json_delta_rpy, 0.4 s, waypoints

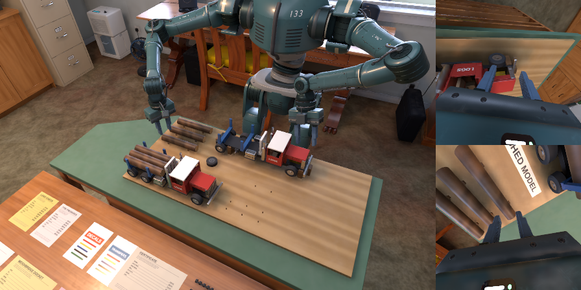R 464 -330 83, 0 0 -100, 94 -35 0, 33. L 317 210 109, 32 24 -92, 9 95 29, 50. Base. Camera 1116 342 845, -61 -39 -69, -49 87 -6

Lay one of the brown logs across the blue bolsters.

{"right": {"position": {"x": -126.1, "y": 59.4, "z": -18.4}, "rotation": {"roll": 0.1, "pitch": 0.1, "yaw": 21.3}, "grip": 0.44}, "left": {"position": {"x": 48.7, "y": 95.0, "z": 78.2}, "rotation": {"roll": -14.9, "pitch": 18.5, "yaw": 6.2}}, "base": {"forward": 0.1, "left": 0.0, "turn_left": 0.0}}
